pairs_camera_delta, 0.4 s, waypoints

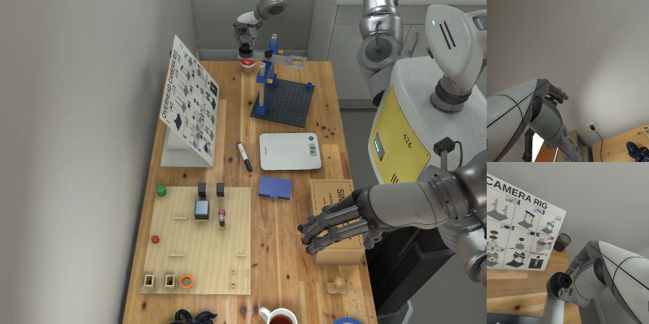R 9 -435 1529, 4 60 80, -84 -42 36, 14, tips 15 29 134, 16 72 135, 7 47 80, -11 43 71. L 146 111 625, -47 61 64, 86 17 48, 104, tips 9 10 133, 25 -112 135, 6 -113 135, -11 -113 131. Base. Camera 1229, 0 -59 -81

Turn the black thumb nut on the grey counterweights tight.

R: position x=+1 y=+1 z=+0 rotation rx=+0.5 ry=+5.2 rz=+6.1 grip=-14 thumb thumb_x=+3 thumb_y=+30 thumb_z=-11 index index_x=+5 index_y=-29 index_z=-11 middle middle_x=+0 middle_y=+0 middle_z=-6 ring ring_x=+0 ring_y=+0 ring_z=-5 | L: position x=+0 y=+0 z=+0
